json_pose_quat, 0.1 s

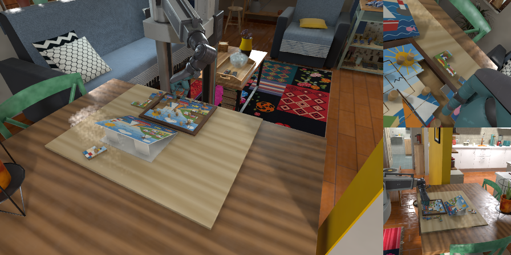R 451 233 58, 1 0 -100, 17 -98 1, 7, tips 15 29 122, 16 66 123, 6 36 87, -9 31 78, -19 32 70. Base. Camera 1255 635 596, -72 -30 -63, -39 92 0
{"arm": {"position": [0.451, 0.233, 0.058], "rotation": [0.002, 0.996, 0.087, 0.007], "gripper": 0.007, "thumb": [0.015, 0.029, 0.122], "index": [0.016, 0.066, 0.123], "middle": [0.006, 0.036, 0.087], "ring": [-0.009, 0.031, 0.078], "little": [-0.019, 0.032, 0.070]}, "base": [0.000, 0.000, 0.000]}

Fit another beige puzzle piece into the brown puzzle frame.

{"arm": {"position": [0.459, 0.217, 0.070], "rotation": [0.002, 0.997, 0.075, 0.007], "index": [0.016, 0.067, 0.123], "ring": [-0.008, 0.031, 0.078], "little": [-0.018, 0.032, 0.071]}}
